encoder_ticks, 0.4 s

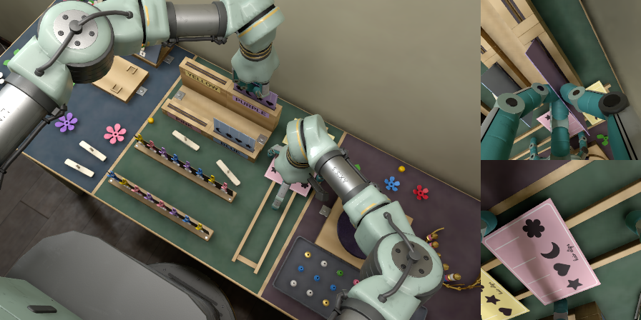R joints 76 22 -100 77 -125 86 90, 547 -118 13, -1 0 -100, -55 84 0, 135, tips 0 -75 147, 66 38 147, -66 38 147. L joints 94 5 -111 52 -102 86 18, 649 46 152, 9 -2 -100, 100 -3 9, 0, tips 0 8 146, 6 -5 146, -6 -4 146. Torso joints 409. Base. Camera 224 -139 897, 32 16 -93, 51 -86 3
2909,2297,914,2927,624,3031,3070,135,0,-75,147,66,38,147,-66,38,147,3119,2103,784,2635,892,3022,2255,0,0,8,146,6,-5,146,-6,-4,146,409,0,0,2048

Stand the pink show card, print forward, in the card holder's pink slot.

2909,2296,913,2925,624,3032,3068,124,0,-70,147,60,35,146,-60,34,147,3119,2103,785,2635,892,3022,2255,4,0,11,147,8,-6,147,-8,-5,146,409,0,0,2048
